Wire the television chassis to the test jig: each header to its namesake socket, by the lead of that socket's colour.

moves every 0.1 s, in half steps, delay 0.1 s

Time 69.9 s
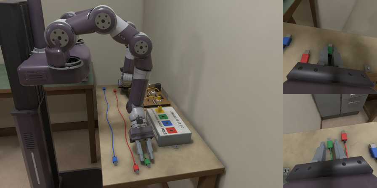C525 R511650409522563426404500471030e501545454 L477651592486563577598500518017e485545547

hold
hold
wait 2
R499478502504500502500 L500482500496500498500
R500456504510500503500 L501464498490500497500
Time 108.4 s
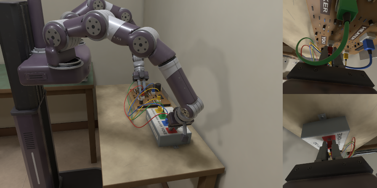C525 R540634446486577563402500479017e505537422 L508638543514578439597500522017e476530568

R497512501 L498512499
R496516503 L498516499
R496520503 L498518499
R496520503 L498516499
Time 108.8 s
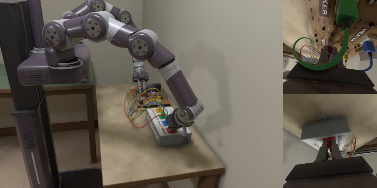C525 R540635446487576563402501479017e505539422 L508640543515577438597500522017e476532568

L498514499
hold
hold
R496506503 L499506497
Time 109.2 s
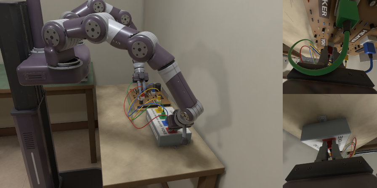C525 R540636446486576564402501479017e505540422 L508640543515577437597500522017e476532568

R496498503 L499498497
R496496503 L498496499
hold
hold
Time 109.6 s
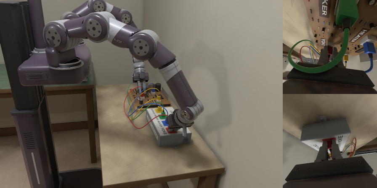C525 R540636446486577562402500478017e505538422 L508640543514578439597501522017e476531568

R496496503501500498513 L498496499501500498513
hold
R496496503502500501500 L498496499498500499500
hold
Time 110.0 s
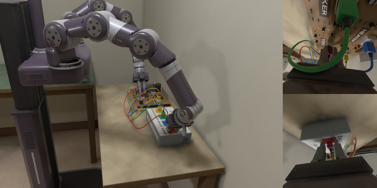C525 R539635446486577563402500478030e505537422 L508640543514578439597500522017e476530567

hold
hold
hold
hold
